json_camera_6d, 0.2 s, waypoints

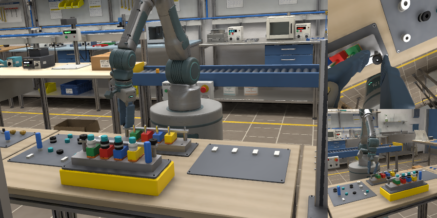R -151 50 1498, -1 92 39, -50 -34 80, 32. Base. Camera 496, -6 -97 -25
{"arm": {"position": [-0.151, 0.050, 1.498], "rotation": [-0.866, 0.186, -0.464, -0.500, -0.340, 0.797], "gripper": 0.032}, "base": [0.000, 0.000, 0.000]}

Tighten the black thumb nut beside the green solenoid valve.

{"arm": {"position": [-0.151, 0.050, 1.498], "rotation": [-0.867, 0.184, -0.463, -0.498, -0.339, 0.798], "gripper": 0.032}, "base": [0.000, 0.000, 0.000]}
